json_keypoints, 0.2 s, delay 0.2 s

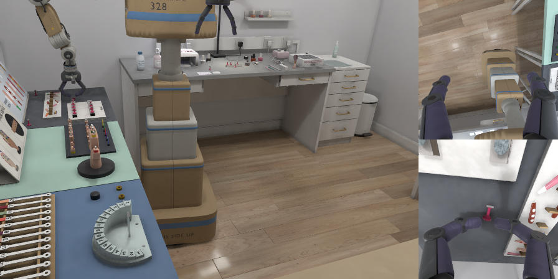R -35 -491 783, -17 -4 -98, 23 -97 1, 18, tips 0 -18 130, 0 16 131. L 386 136 1187, 0 0 -100, 0 -100 0, 126, tips 0 75 146, 0 -74 147. Base. Camera 1802 -174 1412, -88 19 -43, 19 98 5
{"right": {"points": [-14.9, -485.2, 901.2, -39.3, -472.2, 782.9, -30.7, -508.9, 783.1], "thumb": [0.0, -17.9, 129.7], "index": [0.0, 16.4, 130.7]}, "left": {"points": [386.1, 136.2, 1306.9, 385.8, 63.2, 1186.8, 385.8, 209.3, 1186.9], "thumb": [0.0, 74.6, 146.0], "index": [0.0, -74.0, 146.6]}, "base": [0.0, 0.0, 0.000]}

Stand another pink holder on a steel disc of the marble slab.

{"right": {"points": [-15.3, -486.3, 897.1, -39.6, -472.3, 778.9, -31.5, -509.4, 779.0], "thumb": [0.0, -18.0, 129.7], "index": [0.0, 16.5, 130.7]}, "left": {"points": [386.0, 136.3, 1306.8, 385.8, 63.2, 1186.9, 385.9, 209.3, 1186.8]}, "base": [0.0, 0.1, 0.000]}
